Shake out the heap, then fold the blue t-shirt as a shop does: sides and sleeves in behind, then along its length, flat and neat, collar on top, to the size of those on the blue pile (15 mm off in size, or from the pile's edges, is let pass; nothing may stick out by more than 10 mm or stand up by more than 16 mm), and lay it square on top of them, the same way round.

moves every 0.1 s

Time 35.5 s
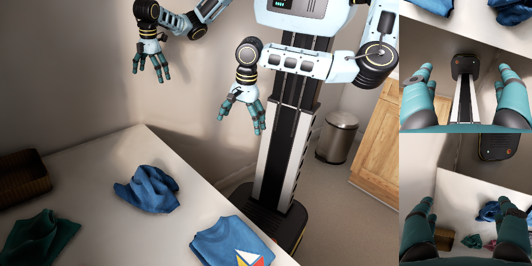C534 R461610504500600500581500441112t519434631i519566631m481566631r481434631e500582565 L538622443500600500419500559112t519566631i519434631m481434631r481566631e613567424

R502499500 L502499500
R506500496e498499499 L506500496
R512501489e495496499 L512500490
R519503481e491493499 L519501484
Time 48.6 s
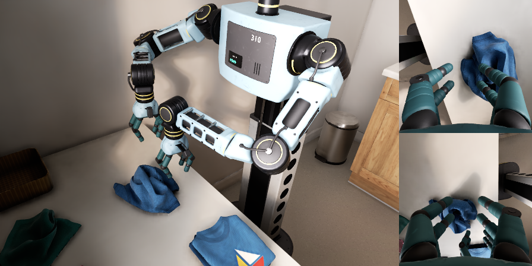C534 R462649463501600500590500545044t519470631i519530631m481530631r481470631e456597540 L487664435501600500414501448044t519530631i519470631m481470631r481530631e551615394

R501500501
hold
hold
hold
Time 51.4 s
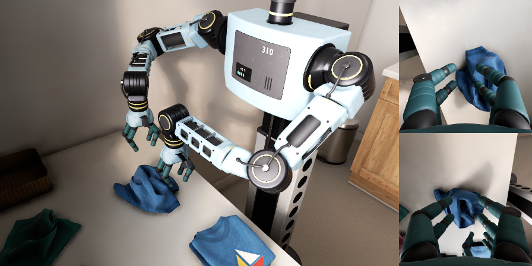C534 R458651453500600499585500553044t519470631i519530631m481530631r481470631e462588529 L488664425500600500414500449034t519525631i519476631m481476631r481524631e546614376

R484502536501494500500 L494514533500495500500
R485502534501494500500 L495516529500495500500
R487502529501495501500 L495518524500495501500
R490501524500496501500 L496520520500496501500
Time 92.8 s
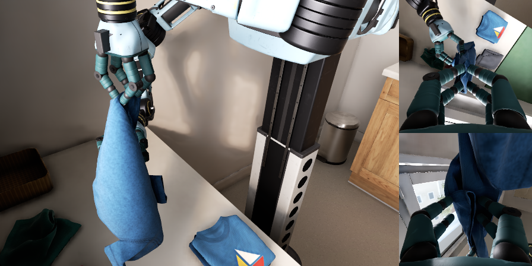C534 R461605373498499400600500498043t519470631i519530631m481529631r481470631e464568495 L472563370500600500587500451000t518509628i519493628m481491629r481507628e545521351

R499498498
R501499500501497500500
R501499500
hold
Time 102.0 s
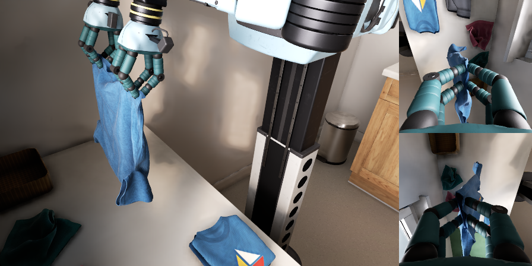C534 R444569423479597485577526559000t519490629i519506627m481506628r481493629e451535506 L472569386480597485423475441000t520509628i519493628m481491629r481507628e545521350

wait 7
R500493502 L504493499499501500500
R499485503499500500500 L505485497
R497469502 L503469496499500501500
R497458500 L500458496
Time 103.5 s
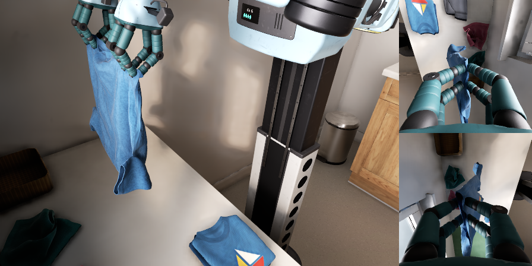C534 R442557424479596484577526558000t519490629i519505627m481506628r481493629e451531505 L472557385479596484423474442000t520509628i519493628m481491629r481507628e546516351

R504531502e502510507 L504531502
R499465498e497483491 L499466498
R498439497e496476484 L498439497e497475507
R502464499 L501464499500501500500e499485504
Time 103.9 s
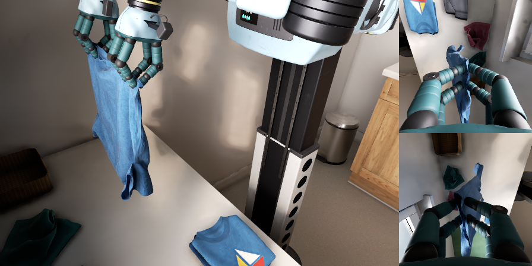C534 R442560423479596484577526558000t519490629i519505627m481506628r481493629e451531505 L471560385479596484423474442000t520509628i519493628m481491629r481507628e546517351

R506527502 L506527502
R507568504 L508568504
R503531502 L503531501
R497466498 L498466498
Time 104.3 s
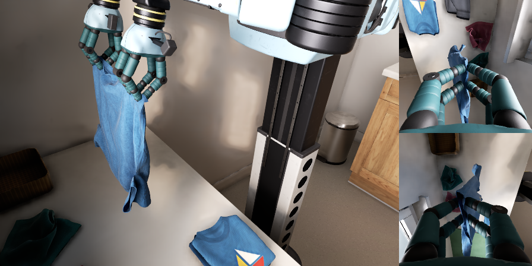C534 R443571424480597484577526558000t519490629i519505627m481506628r481493629e451535508 L473571385479597484423474442000t520509628i519493628m481491629r481507628e546522349

R497439497 L497439497
R502464499 L502464499
R507527503 L507527502
R508571504 L508571505
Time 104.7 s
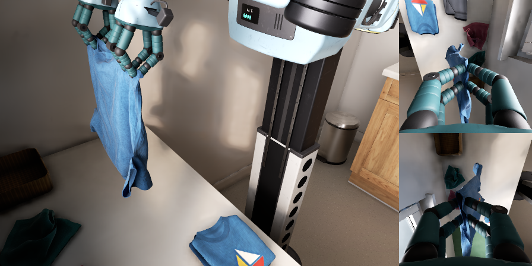C534 R443559424479596484577527558000t519490629i519505627m481506628r481493629e451531505 L472559385479596484423474442000t520509628i519493628m481491629r481507628e546517350

R505557503 L505557503
R501512501 L501513501
R500483499 L500484499
L502483500
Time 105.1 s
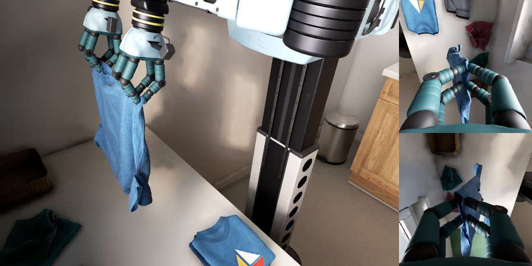C534 R443572424479597484577526558000t519490629i519505627m481506628r481493629e451535508 L472572385479596484423474442000t520509628i519493628m481491629r481507628e546522349

hold
L502497500
hold
hold
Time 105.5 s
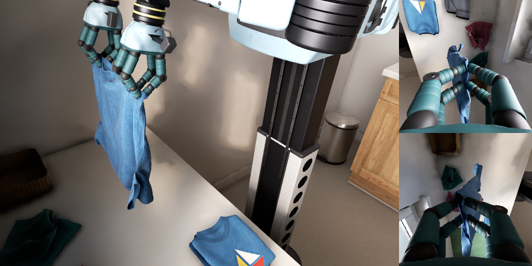C534 R443569424479596484577526558000t519490629i519505627m481506628r481493629e451535507 L473569386479596484423474442000t520509628i519493628m481491629r481507628e546521350

hold
hold
hold
hold
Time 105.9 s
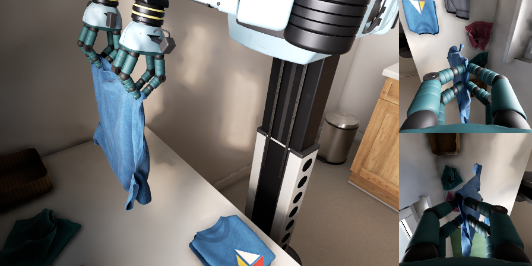C534 R443569424479597484577526558000t519490629i519505627m481506628r481493629e451535507 L473569385479596484423474442000t520509628i519493628m481491629r481507628e546521350

hold
hold
hold
hold
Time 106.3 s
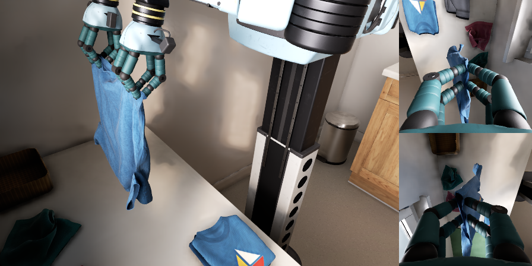C534 R443569424479597484577526558000t519490629i519505627m481506628r481493629e451535507 L473569385479596484423474442000t520509628i519493628m481491629r481507628e546521350

hold
hold
hold
hold
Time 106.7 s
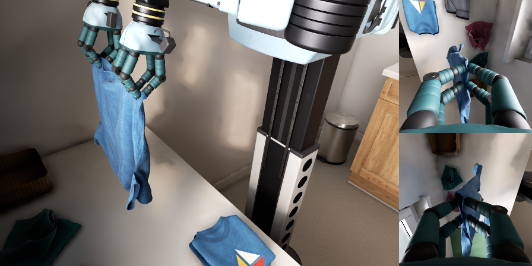C534 R443569424479597484577526558000t519490629i519505627m481506628r481493629e451535507 L473569385479596484423474442000t520509628i519493628m481491629r481507628e546521350

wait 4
L502500500
R502504500e500502499 L502504500e500503501
R502512500e500509499 L502512500e500511501
R502521500e500520499 L502521500e500520501
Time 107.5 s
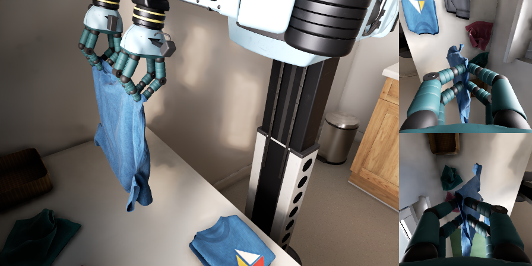C534 R443571424479597484577526558000t519490630i519505627m481506628r481493629e451536507 L473571386479596484423474442000t520509628i519493628m481491629r481507628e546522350

R501528500e500528499 L502529500e499528500
R501531500e500529499 L501532500e499530500
R501531500e500528499 L501531500e499530500
R502528501e500527499 L502527500e499528500
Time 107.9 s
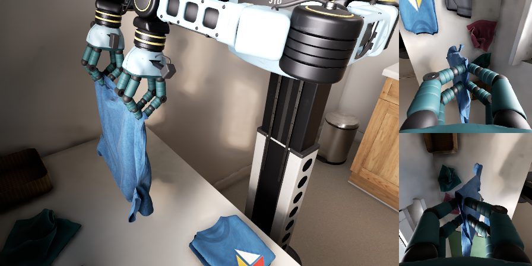C534 R443581424480597484577526558000t519490630i519505627m481506628r481493629e451545507 L472581385479596484423474442000t520509628i519493628m481491629r481507628e546532350

R502524501e500525499 L502524500e500525500
R502523501e500524498 L502523500e500524500
R502521500e499523498 L502522500e500523501
R502521500e499525497 L502522500e500525501
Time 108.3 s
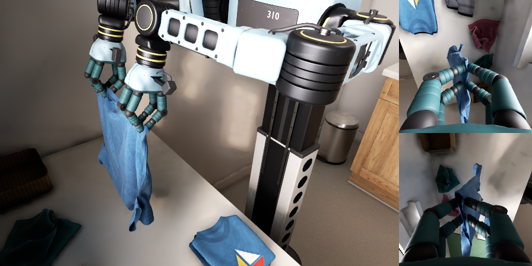C534 R443590424479596484577526558000t519489630i519505627m481506628r481493629e451553508 L473590386479596484423474442000t520509628i519493628m481491629r481507628e546540349

R501518500e499523497 L502518500e499522501
Re499516497 Le498516501
hold
R502500500
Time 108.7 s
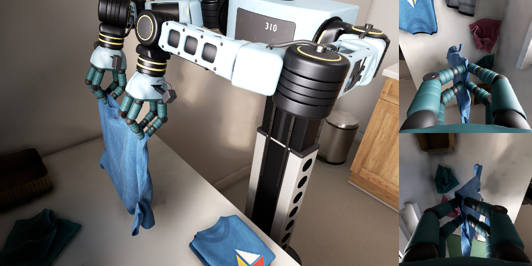C534 R443594424479597484577526558000t519489630i519505627m481506628r481493629e451559507 L473594385479596484423474442000t520509628i519493628m481491629r481507628e546546350

hold
hold
hold
hold
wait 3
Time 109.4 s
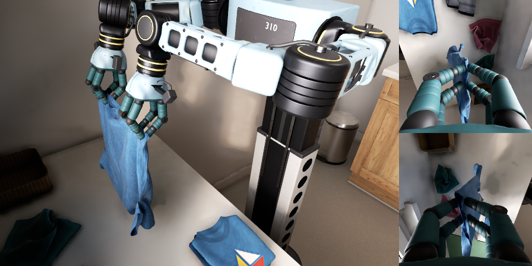C534 R443594424479597484577526558000t519489630i519505627m481506628r481493629e451559507 L473594385479596484423474442000t520509628i519493628m481491629r481507628e546546350

R497499497500500501500 L497500496
R492500494 L491501493500499501500
R488500491500500502500 L487501490499499502500
R486500489499500502500 L486501489
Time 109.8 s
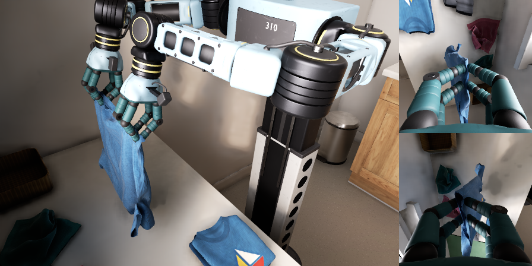C534 R440594422478596484577527558000t519489630i519505627m481506628r481493629e451559506 L469594383478596483424473442000t520509628i519493628m481491629r481507628e545546350

R485499489499500503500 L486500488498500502500
R486499488498500503500 L486499488498500503500
R485499488498500503500 L485499487
R484500487498500503500 L484499487498500503500
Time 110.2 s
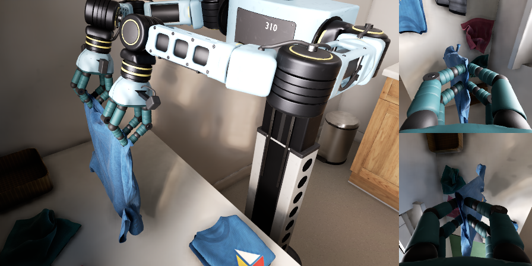C534 R434594418476595482576530558000t519489630i519505627m481506628r481493629e451559503 L464594379476595482424470442000t520509628i519493628m481491629r481507628e544546351

R483500486498500503500 L483500486498500503500
R482500485498500503500 L482500485498500503500
R482499485498500503500 L482500485498500503500
R482499485498500503500 L481499484498500503500
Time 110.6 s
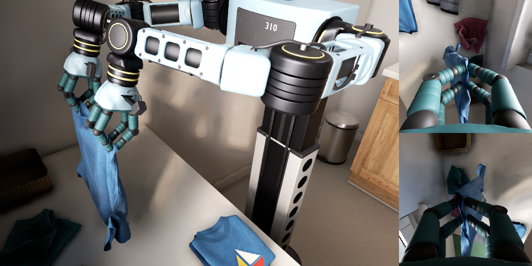C534 R428594413473594480575533557000t519489630i519505627m481506628r481493629e450559499 L457594374474594480425467443000t520509628i519493628m481491629r481507628e542546353

R481499484497500503500 L481499484498500504500
R480499484497500503500 L480499483498501504500
R477500482497500504500 L478500482497500504500
R475501481497500504500 L476502480497500504500
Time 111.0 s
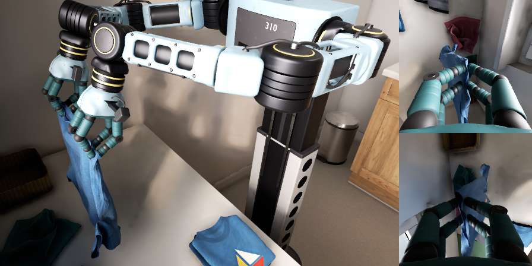C534 R420594407470593478574537556000t519489630i519505627m481506628r481493629e450559494 L449594368470593477426463444000t520509628i519493628m481491629r481507628e540547356

R475504480497500505500 L475504480497500504500
R476507481 L476508481497500504500
R484513486498500503500 L484514487
R493518493 L493519494
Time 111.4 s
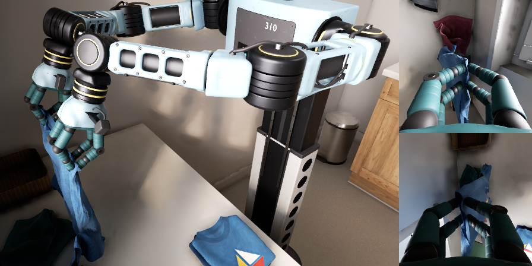C534 R412598401467591476573541555000t519489630i519505627m481506628r481493629e451560488 L441598362467591475428459445000t520509628i519493628m481491629r481507628e536549361

R503520502499500502500 L504520502
R512517508 L512517508
R521513515 L521512515
R528509520 L528509519
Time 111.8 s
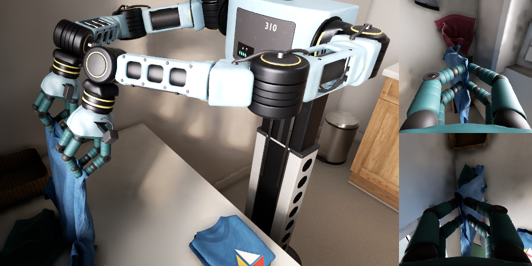C534 R414603403466591475572542555000t519489630i519505627m481506628r481493629e451563491 L444603364467591474428458445000t520509628i519493628m481491629r481507628e537551358

R531508522 L531508521
R530508522501500498500 L531508521501501499500
R529510521502500497500 L530510521502500498500
R528512520503500497500 L529512520502500497500
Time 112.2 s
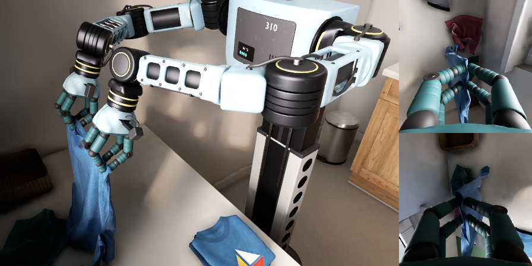C534 R424606410467591475573542555000t519489630i519505627m481506628r481493629e451565500 L454606371467591475428458445000t520509628i519493628m481491629r481507628e542552353

R528515520503500497500 L528515520502500497500
R527516519502500497500 L527517519502500497500
R526519519502500497500 L526519518502500497500
R525521518502500497500 L525521518502500497500
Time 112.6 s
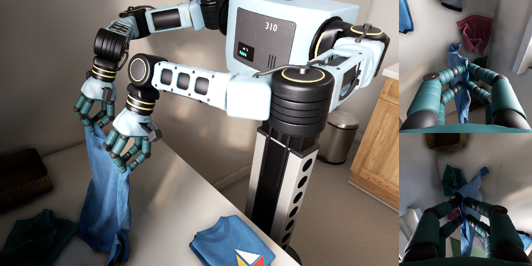C534 R434612418470593478574538556000t519489630i519505627m481506628r481493629e452567506 L463613378470593477427462444000t520509628i519493628m481491629r481507628e545554351

R525523517502500497500 L525522518502500497500
R524523517502500497500 L524524517502500497500
R524524517502499497500e503503512 L524524517502500497500e504508499
R523524517502500498500 L524525517502500497500
